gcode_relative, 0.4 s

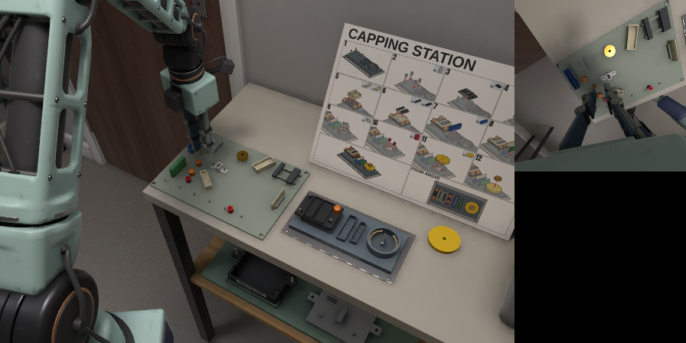R 521 -128 72, 0 0 -100, -73 -68 0, 20. Base. Camera -205 -255 775, 67 1 -74, -5 -100 -6

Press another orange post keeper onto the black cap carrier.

G91 G1 X8.5 Y12.9 Z-24.0 A0.3 B0.2 C2.2 S20.1
